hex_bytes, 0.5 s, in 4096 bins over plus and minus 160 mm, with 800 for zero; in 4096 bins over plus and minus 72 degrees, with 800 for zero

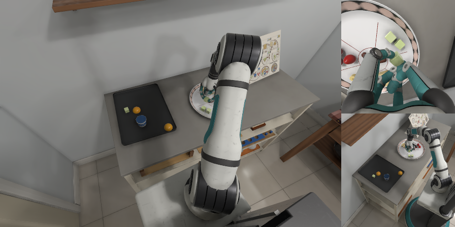R 216 713 676, -10 99 -10, -70 0 72, 17, tips 0 -26 147, -20 7 92, 6 10 148, -7 10 148, 13 4 120. Base. Camera 1640, 0 79 61, 100 0 0

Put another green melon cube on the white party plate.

71E704A8B81A7FE743FBB800800800800800800800800800800800800800800800800800800
